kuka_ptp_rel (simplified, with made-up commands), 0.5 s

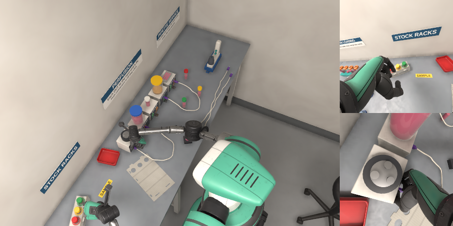R joints 78 13 -60 58 52 -100 138, 642 -84 34, 17 49 -86, -15 -85 -51, 0, tips 14 38 105, 18 61 109, 7 45 62, -10 43 56, -22 42 51. L joints 83 75 -51 110 72 -78 65, 549 318 262, 16 -33 -93, -91 -42 0, 16, tips 17 -25 106, 17 -69 107, 6 -44 74, -10 -41 66, -21 -39 60. Torso joints 216. Base. Camera 44 479 1594, 28 -48 -83, -88 -47 -3

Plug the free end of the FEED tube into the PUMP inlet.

R: PTP_REL {A1 0.06, A2 -0.16, A3 -0.04, A4 -0.30, A5 -0.02, A6 0.07, A7 -0.08}
R: GRIP(4.9)
R: SET_thumb({thumb_x -6.6, thumb_y -26.1, thumb_z 15.6})
R: SET_index({index_x -6.7, index_y 29.2, index_z 18.1})
L: PTP_REL {A1 -0.04, A2 -0.05, A3 -0.03, A4 -0.15, A5 0.00, A6 0.06, A7 -0.09}
SET_base({forward -0.3, left 0.0, turn_left -0.03})
